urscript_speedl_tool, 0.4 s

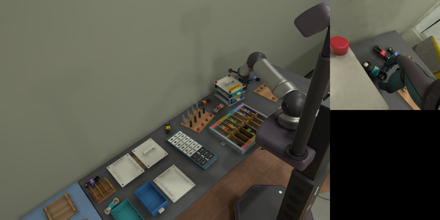R 452 1271 1611, 0 100 0, 55 0 83, 37, tips 15 21 124, 24 73 125, 6 73 125, -10 40 66, -21 39 60. Base. Camera 1298, -8 66 74, 99 12 0

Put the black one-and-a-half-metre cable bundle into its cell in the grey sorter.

speedl(in_tool([0.000, 0.000, 0.000, 0.00, 0.00, 0.00]), a=5)
rq_move(229)
set_thumb([0.000, 0.026, -0.001])
set_index([0.000, -0.021, -0.001])
set_middle([0.000, -0.022, -0.001])
set_ring([0.000, 0.000, 0.000])
set_little([0.000, 0.000, 0.000])
set_base([0.000, 0.000, 0.000])
